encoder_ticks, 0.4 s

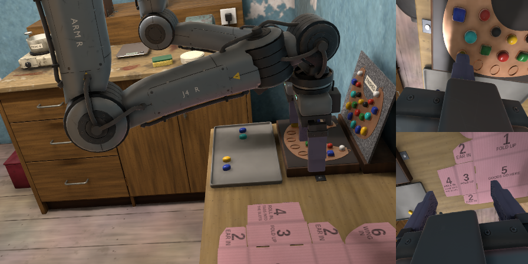R joints -10 4 -15 115 5 -104 10, 358 -173 201, 0 0 -100, 0 -100 0, 94. L joints -7 1 -4 89 -8 -82 12, 380 217 60, 0 0 -100, 0 -100 0, 0. Torso joints 727. Base. Camera 247 -813 609, -13 87 -48, 99 7 -13
1936,2093,1879,3355,2106,860,2165,94,1967,2063,2004,3065,1955,1113,2184,0,727,0,0,2048

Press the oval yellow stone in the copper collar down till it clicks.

1936,2093,1880,3355,2106,860,2165,94,1967,2066,2001,3044,1957,1134,2185,0,726,0,0,2048
